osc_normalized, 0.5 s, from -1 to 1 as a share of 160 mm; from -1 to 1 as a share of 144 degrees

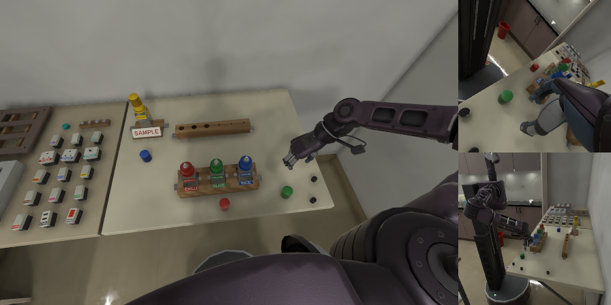R 332 -324 123, 0 -7 -100, 6 100 -7, 45, tips 12 11 105, 20 68 105, 5 68 105, -8 34 55, -18 32 50. Base. Head -19 58. Camera 116 -26 658, 51 -17 -84, -32 -95 0

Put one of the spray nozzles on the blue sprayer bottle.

[-0.157, -0.450, -0.420, 0.022, 0.003, 0.160, -0.11, 0.000, 0.000, 0.000, 0.000, 0.000, 0.000, 0.000, 0.000, 0.000, 0.000, 0.000, 0.000, 0.000, 0.000, 0.000, 0.000, 0.000, 0.000, 0.000, 0.000]
